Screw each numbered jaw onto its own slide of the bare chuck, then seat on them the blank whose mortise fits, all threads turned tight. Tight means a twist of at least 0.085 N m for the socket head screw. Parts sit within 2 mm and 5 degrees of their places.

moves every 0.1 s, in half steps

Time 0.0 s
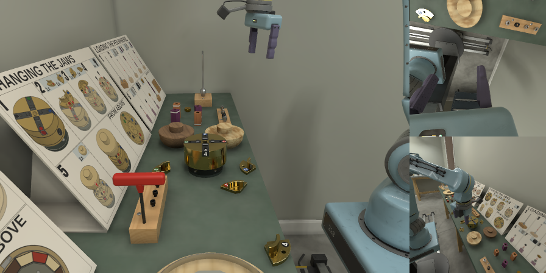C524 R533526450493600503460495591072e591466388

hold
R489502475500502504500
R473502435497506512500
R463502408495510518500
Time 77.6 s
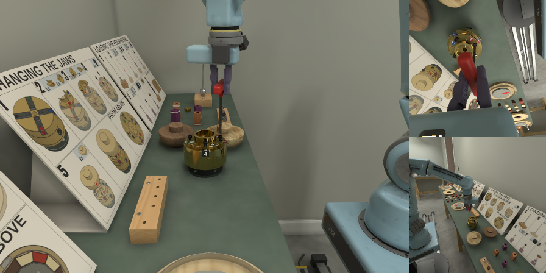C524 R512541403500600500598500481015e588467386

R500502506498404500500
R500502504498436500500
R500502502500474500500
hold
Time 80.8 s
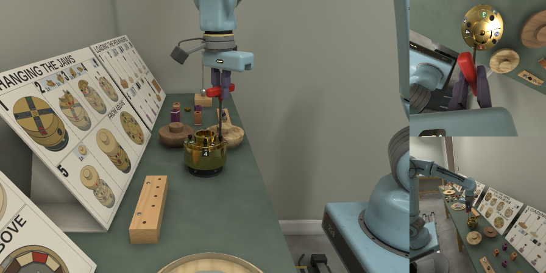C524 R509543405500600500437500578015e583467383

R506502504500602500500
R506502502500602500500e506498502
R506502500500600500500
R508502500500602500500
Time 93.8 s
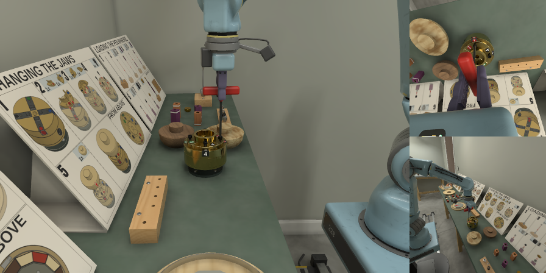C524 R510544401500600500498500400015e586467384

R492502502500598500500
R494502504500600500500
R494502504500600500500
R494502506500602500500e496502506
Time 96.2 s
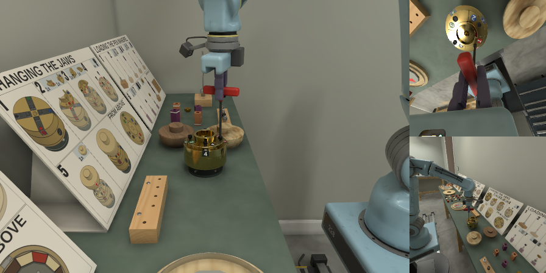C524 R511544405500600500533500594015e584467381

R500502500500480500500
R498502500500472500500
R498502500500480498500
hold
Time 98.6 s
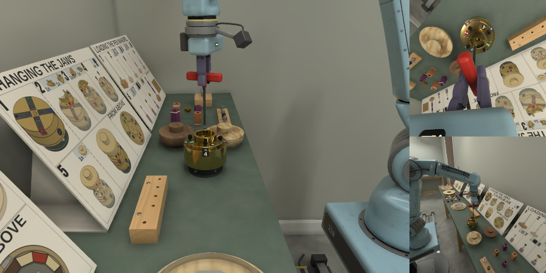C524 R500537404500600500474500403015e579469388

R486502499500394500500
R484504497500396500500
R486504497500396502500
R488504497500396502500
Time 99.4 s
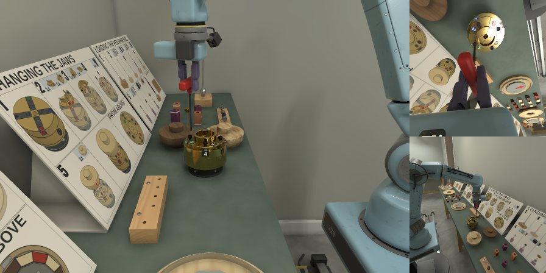C524 R495540403500600500597500476015e574472395

R498514502500424500500
R500506500500464500500
hold
hold
R500502500
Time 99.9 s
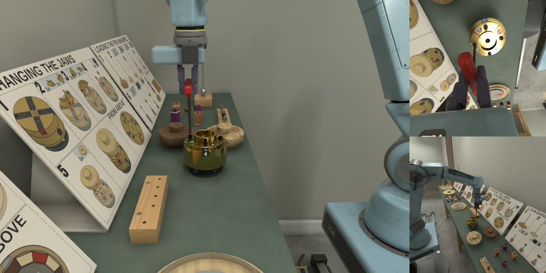C524 R494541403500600500600500501015e574473398

R498504500
R498510500
R500512500
R500508500
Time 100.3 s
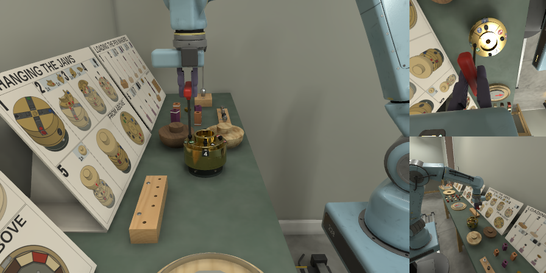C524 R494543403501600500600499500015e573473398

R500504500
R500504500500498500500
hold
hold
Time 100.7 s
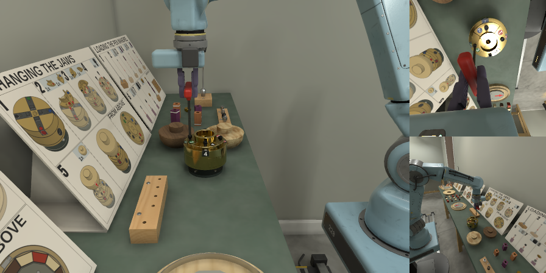C524 R494543403500600500600500501015e573473398

R498504498500544500500
R498502494500588500500
R496502494500604500500
R496502494500602500500
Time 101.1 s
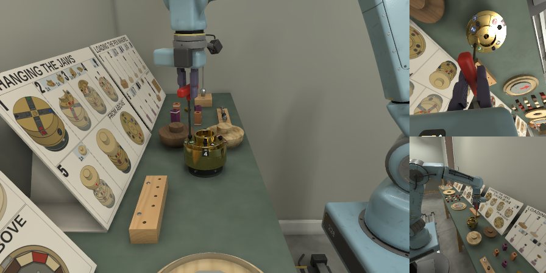C524 R494543402500600500588500452015e573472395

R494502494500604500500
R494502496500606500500
R492502498500606500500
R492502498500606500500
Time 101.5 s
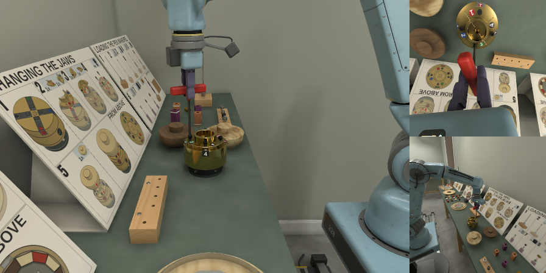C524 R493543401500600500529500404015e572472392

R492502500500608500500
R492502502500606500500e494502494
R492502502500606500500e492502496
R494502504500606500500e494502492
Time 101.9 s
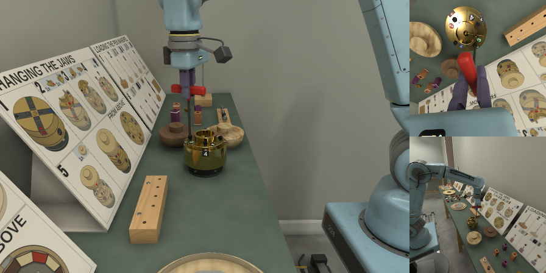C524 R491543401500600500452500412015e570472390

R494502504500606500500
R496502506500606500500
R498502506500604500500
R498502508500606502500
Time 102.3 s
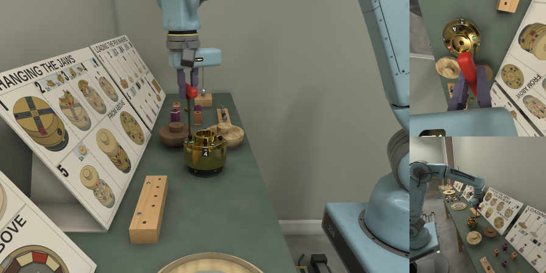C524 R491543402500600500404500473015e568473387

R500504508500606500500
R500504508500606500500
R502504506500604500500
R504504506500604500500
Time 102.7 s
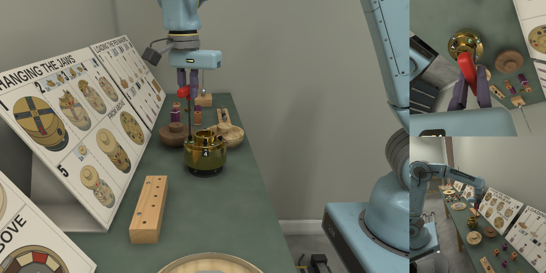C524 R491543404500600500413500549015e568473384

R504504504500604500500
R506504504500606500500
R506504502500606500500e504498492
R506504502500606500500
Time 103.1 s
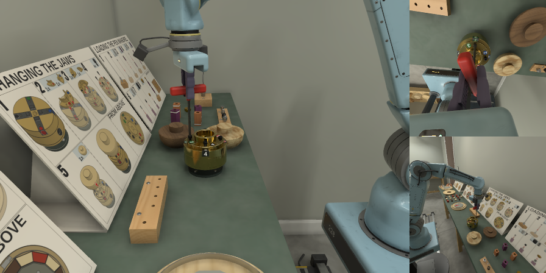C524 R492543405500600500474500597015e568472382

R506504500500606500500
R506504498500606500500
R506504498500580500500
R502504498500540500500
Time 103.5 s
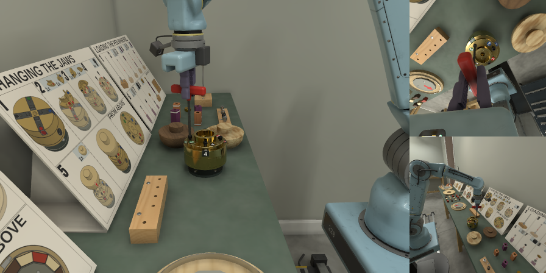C524 R493543405500600500544500590015e568472379

hold
hold
R500504500500500500500
hold
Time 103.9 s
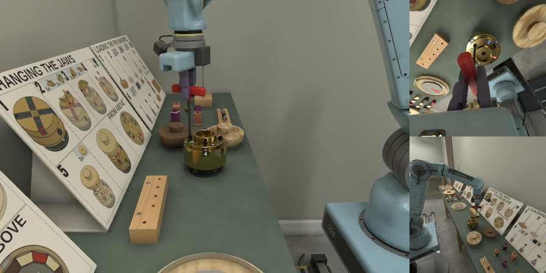C524 R493543405500600500549500587015e568472379

hold
R500496500500492500500
R500490500500480500500
R498488500500448500500
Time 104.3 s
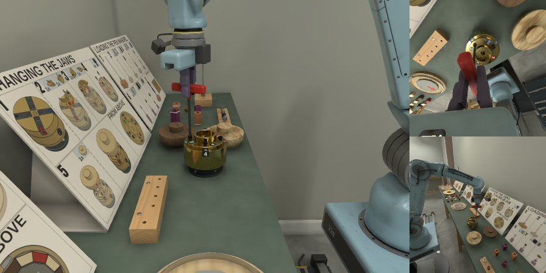C524 R493542405500600500539500592015e569472379

R494492502500416500500
R492498502500402500500
R492500500500398500500
R494500498500396500500
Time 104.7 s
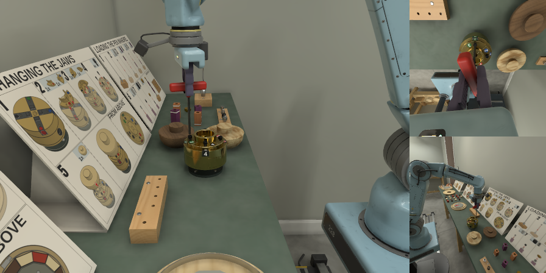C524 R492541405500600500467500594015e568472381

R494500498500396500500
R494500496500394500500e501502518
R496500494500394500500
R498498494500394500500
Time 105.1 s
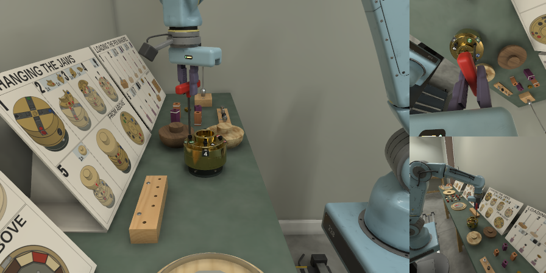C524 R491541404500600500409500542015e568472384

R498500492500394500500
R498500494500394500500
R500500494500392500500
R502500492502392500500
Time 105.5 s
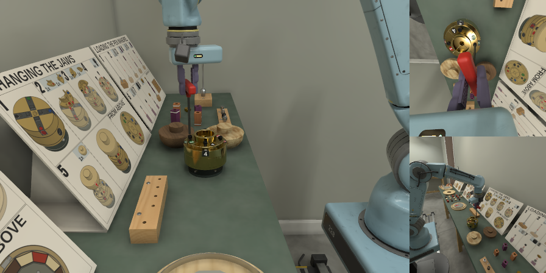C524 R491541402500600500407500464015e569473386

R502500494502394500500
R504498496500392500500
R506500496500394500500
R506500496500396500500e509498516
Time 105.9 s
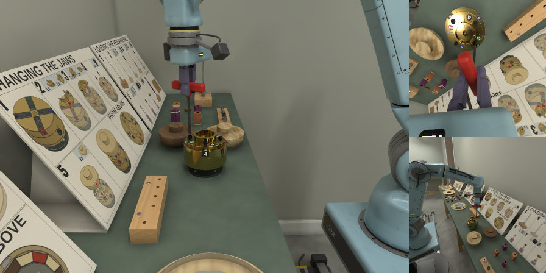C524 R492541401500600500460500408015e570472388

R506500496500398500500
R506500500500398500500
R506500500500396500500
R506500502500398500500
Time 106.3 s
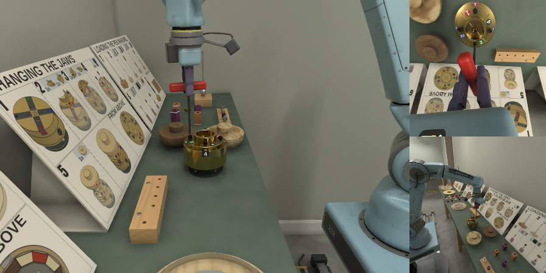C524 R493541401500600500535500406015e572472391

R506500502500398500500
R506498502500396502500
R504500504500398502500
R504500506500398500500
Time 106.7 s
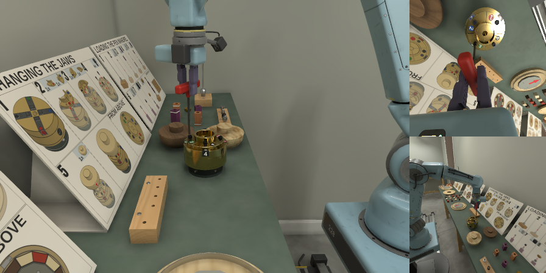C524 R494541402500600500591500458015e573472394

R502502508500398500500e503504524
R502502508500404500500e503506526
R500502504500438500500
R500502500500476500500
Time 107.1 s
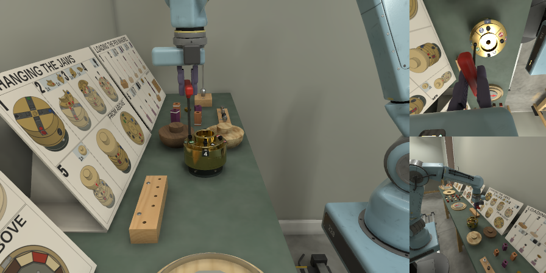C524 R494542403500600500599500513015e574473398

R500500500
R500500500500500500500
hold
R502500502
